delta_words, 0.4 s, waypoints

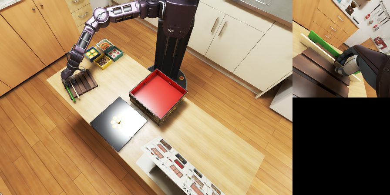R -468 846 541, -7 100 -5, -83 -9 -55, 17, tips 12 24 105, 20 54 105, 5 54 105, -8 34 56, -18 33 50. Base. Camera 879, 1 89 46, 100 -2 0

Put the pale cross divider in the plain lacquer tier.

R right 0 close 13t500508500i500493500m500494500r500500500l500500500 B500500500
